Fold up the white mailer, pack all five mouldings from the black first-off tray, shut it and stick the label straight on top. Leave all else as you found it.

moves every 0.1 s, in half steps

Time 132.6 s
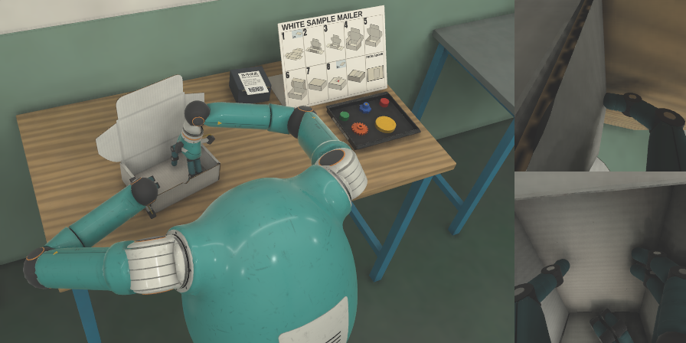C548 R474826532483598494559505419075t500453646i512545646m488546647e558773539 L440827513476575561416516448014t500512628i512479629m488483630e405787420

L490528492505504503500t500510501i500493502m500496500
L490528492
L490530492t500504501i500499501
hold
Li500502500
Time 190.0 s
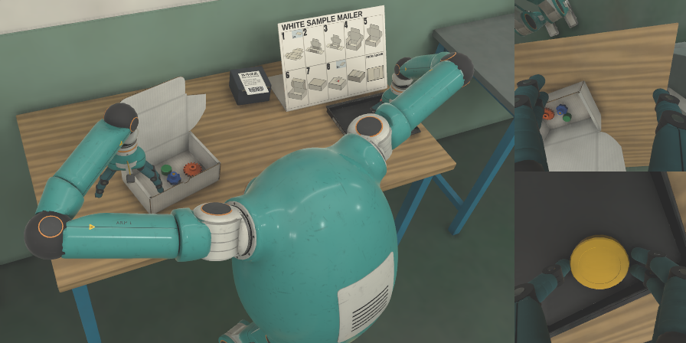C548 R645827604501600500599499487073t500455645i512545646m488545646e653723545 L446776473500600500403500476126t500576646i512426647m488426647e423729403

Ri500494500m500495500
Rt500505500m500495500
Rt500505500i500495500m500495500
R498500498t500500501i500495500m500495500
R498484498t500501500i500499500m500499500
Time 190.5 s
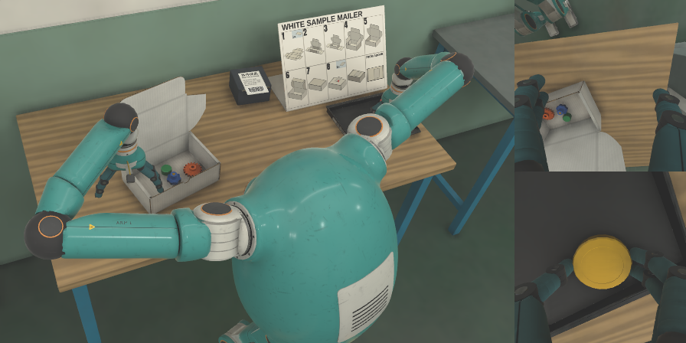C548 R645827604501600500599499488066t500459646i512542646m488542646e653723545 L446776473500600500403500476126t500576646i512426647m488426647e423729403

R498464500t500507499i500496500m500496500
R500446500t500514498i500493500m500493500e515486476
R496434499500502500500t500517497i500489499m500489499
R479424490500506500500t500515497
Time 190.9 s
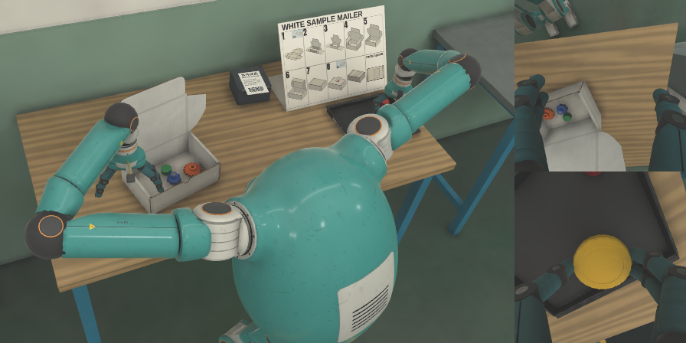C548 R645816603500600500599500487063t500461645i512541646m488542646e657720539 L446776473500600500403500476126t500576646i512426647m488426647e423728403

R457420481498510500500t500515497i500487499m500486499
R434438470498512500500
R416462461500512498500
R408480457500512498500e502500498
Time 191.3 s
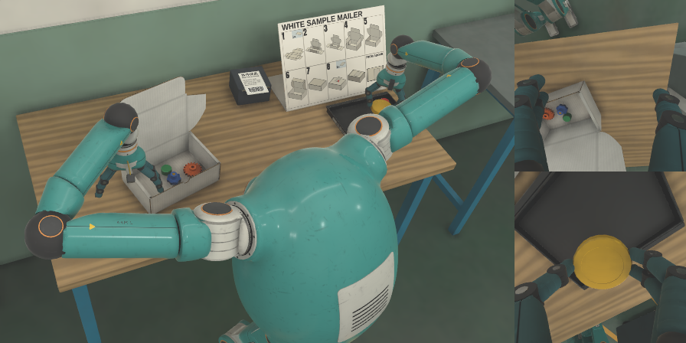C548 R631802597500600501598500479063t500461645i512541646m488542646e660718533 L446776473500600500403500476126t500576646i512426647m488426647e423729403

R404488456498512500500e499506506
R405492458498512502500
R404496456498512500500
R404498456498512500500
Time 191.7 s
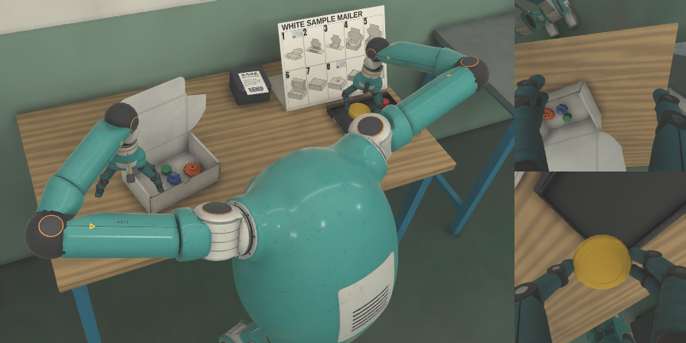C548 R610800588500600500595500470063t500461645i512541646m488542646e659718536 L446776473500600500403500476126t500576646i512426647m488426647e423728403

R404496456500512500500
R404496456500512500500
R405498458498512500500
R405500458498512500500
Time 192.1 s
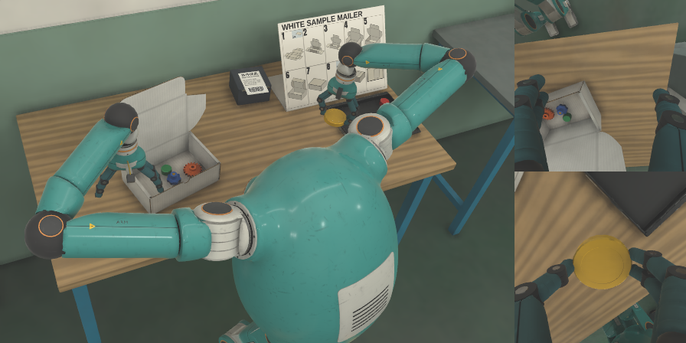C548 R589800578501600500592500461063t500461645i512541646m488542646e652719545 L446776473500600500403500476126t500576646i512426647m488426647e423728403

R404500456500512500500
R404500456500512500500
R407500457500512500500
R407500457498512500500e419500553
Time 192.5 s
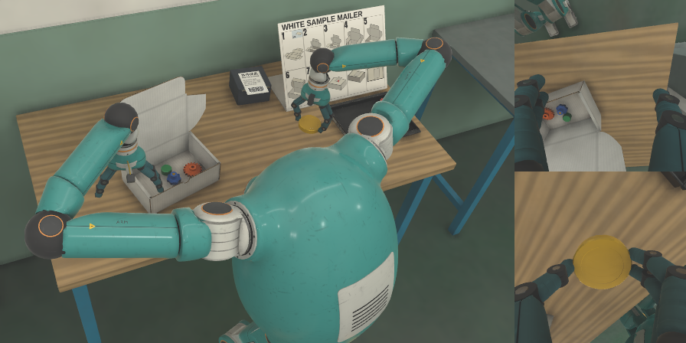C548 R567800569501600500588499453063t500461645i512541646m488542646e638721558 L446776473500600500403500476126t500576646i512426647m488426647e423728403

R404500456498512502500
R405500458500512502500
R404500456500512500500
R404500456500512500500
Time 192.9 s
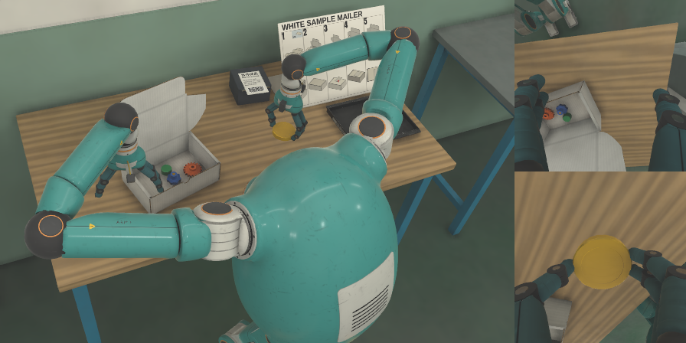C548 R546800559500600500584500445063t500461645i512541646m488542646e617721568 L446776473500600500403500476126t500576646i512426647m488426647e423728403

R405500458500512500500e393502526
R405500458500512500500e389502516
R404500456500512500500e393504509
R404500456500512502500e393502499
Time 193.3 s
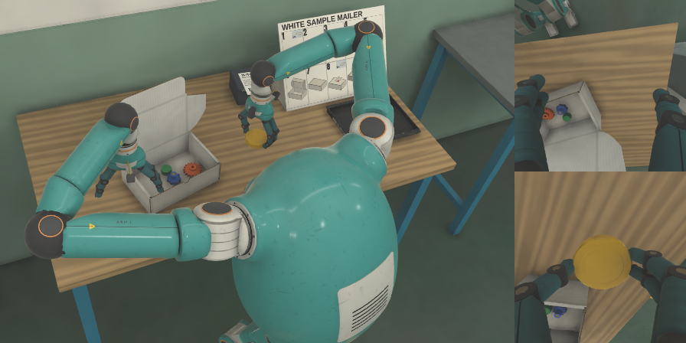C548 R525800549501600500578499438063t500461645i512541646m488542646e593722572 L446776473500600500403500476126t500576646i512426647m488426647e423728403

R404500456500512502500e396504492
R406500455500512502500e396506484
R404500456500512500500e399506477
R404500456500512500500e401506471
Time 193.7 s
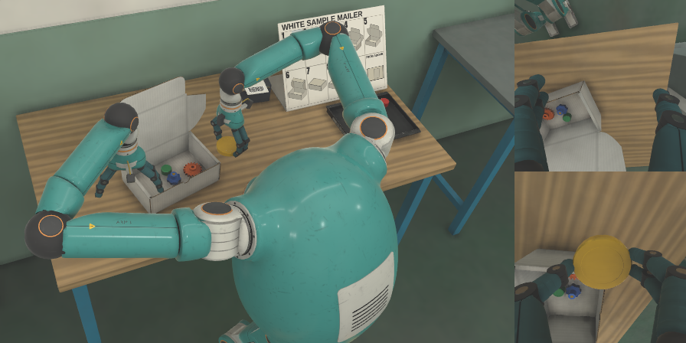C548 R504800539501600500572500431063t500461645i512541646m488542646e570723569 L446776473500600500403500476126t500576646i512426647m488426647e423728403

R406500453500512502500
R408500453500512502500
R406498453500512502500
R404502454500512502500
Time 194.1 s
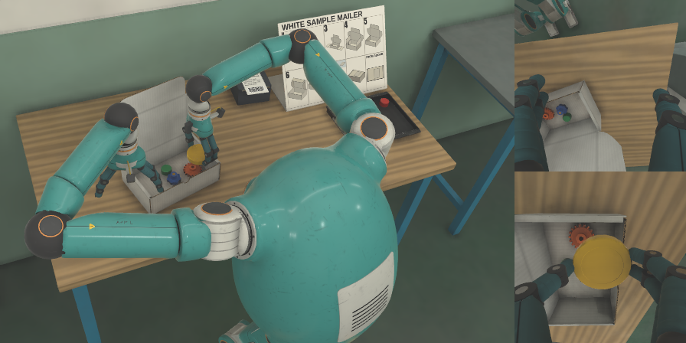C548 R483800529501600500565500424063t500461645i512541646m488542646e549725560 L446776473500600500403500476126t500576646i512426647m488426647e423729403

R404504454500510500500
R406508455500506500500
R409516459500504502500
R422538472
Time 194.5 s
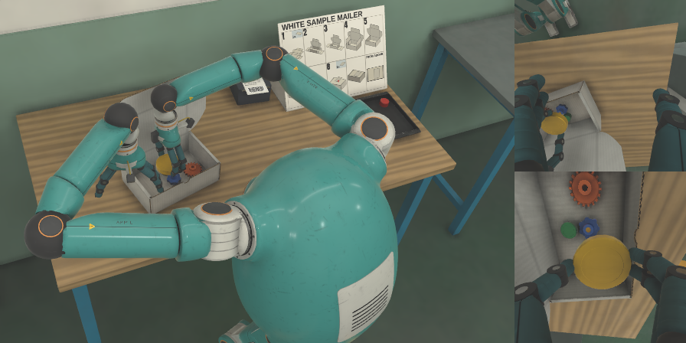C548 R462801519501600500561499421063t500461645i512541646m488542646e531730544 L446776473500600500403500476126t500576646i512426647m488426647e423729403

R442564488
R467584501
R487586507
R495572505
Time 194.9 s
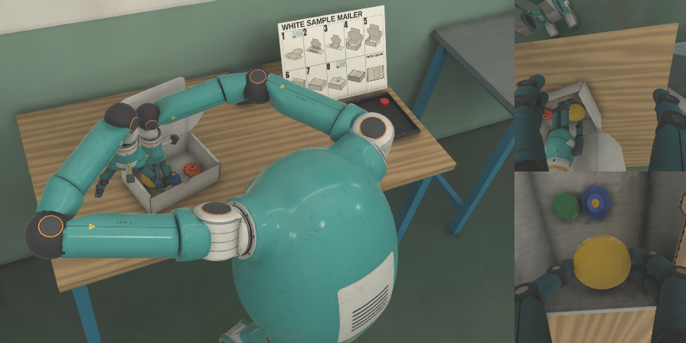C548 R454818518501600500561499421063t500461645i512541646m488542646e524742536 L446776473500600500403500476126t500576646i512426647m488426647e423729403

R499554504
R500536502
R500524500
R500512500
